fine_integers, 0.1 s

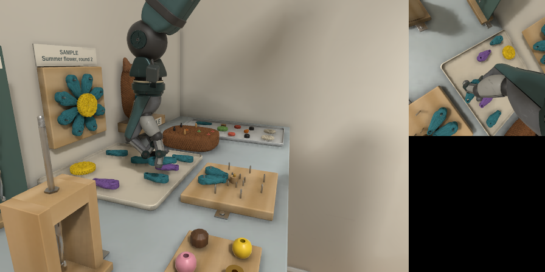R 532 223 57, -49 -34 -80, 66 46 -60, 0, tips 46 52 116, 21 42 63, 5 39 108. Base. Camera 154 565 259, 60 -75 -29, -78 -63 3
53181,22278,5693,-12620,-24260,8058,0,4647,5170,11592,2061,4179,6324,487,3890,10784,0,0,0

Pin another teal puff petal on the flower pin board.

47762,20913,5617,-8949,-26514,8896,0,4398,5315,11587,2088,4109,6390,483,3840,10743,2,0,0
